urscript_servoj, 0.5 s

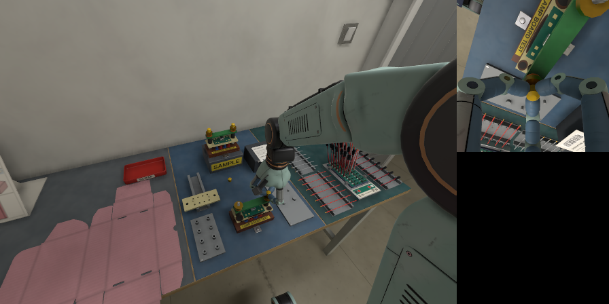R joints 10 0 121 3 48 -13, 351 -61 107, 1 0 -100, 100 1 1, 9, tips 0 -13 131, 11 6 132, -10 6 132. Torso joints 153. Base. Camera 61 181 611, 70 -26 -67, -34 -94 0
servoj([0.1767, -0.0062, 2.1086, 0.0514, 0.8386, -0.2190])
rq_move(240)
set_thumb([0.000, -0.013, 0.131])
set_index([0.011, 0.006, 0.132])
set_middle([-0.010, 0.006, 0.132])
set_torso([0.153])
set_base([0.000, 0.000, 0.0000])

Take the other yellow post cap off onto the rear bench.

servoj([0.1778, -0.0178, 2.0982, 0.0509, 0.8594, -0.2188])
rq_move(248)
set_thumb([0.000, 0.003, 0.119])
set_index([-0.012, -0.007, 0.109])
set_middle([0.012, -0.007, 0.110])
